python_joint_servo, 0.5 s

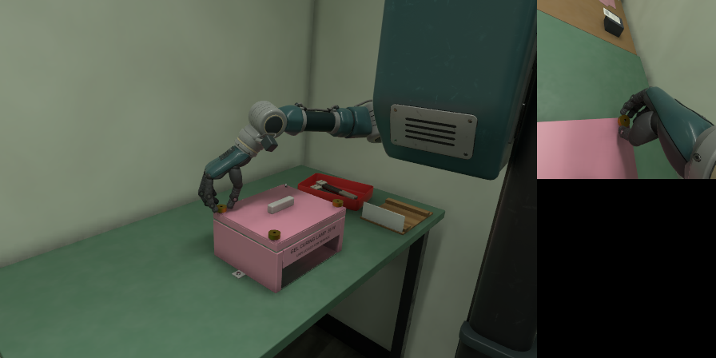R joints 48 33 -68 107 48 -60 13, 484 43 942, 0 0 -100, 58 81 0, 22, tips 12 30 124, 23 65 126, 3 68 126, -12 60 122, -28 62 109. Torso joints 808. Camera -114 592 1322, 60 -71 -36, -76 -65 3
arm.servo_j([0.836, 0.572, -1.192, 1.869, 0.832, -1.043, 0.228])
arm.gripper.move(0.022)
arm.move_thumb(0.012, 0.030, 0.124)
arm.move_index(0.023, 0.065, 0.126)
arm.move_middle(0.003, 0.068, 0.126)
arm.move_ring(-0.012, 0.060, 0.122)
arm.move_little(-0.028, 0.062, 0.109)
torso.move(0.808)

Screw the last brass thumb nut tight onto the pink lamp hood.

arm.servo_j([0.881, 0.637, -1.158, 1.933, 0.935, -1.078, 0.177])
arm.gripper.move(0.041)
arm.move_thumb(0.014, 0.019, 0.124)
arm.move_index(0.021, 0.075, 0.126)
arm.move_middle(0.004, 0.074, 0.126)
arm.move_ring(-0.012, 0.074, 0.122)
arm.move_little(-0.028, 0.077, 0.109)
